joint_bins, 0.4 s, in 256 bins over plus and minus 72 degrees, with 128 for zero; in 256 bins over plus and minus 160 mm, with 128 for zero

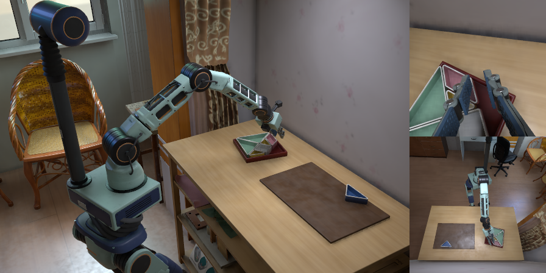R joints 18 54 1 74 -131 -19 -66, 791 -163 90, 65 7 -76, 10 -100 0, 26. Torso joints 338. Base. Camera -702 -1068 1009, 65 60 -47, 66 -75 -5

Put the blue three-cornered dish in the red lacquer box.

131 120 120 141 136 139 137 48 128 128 128 128
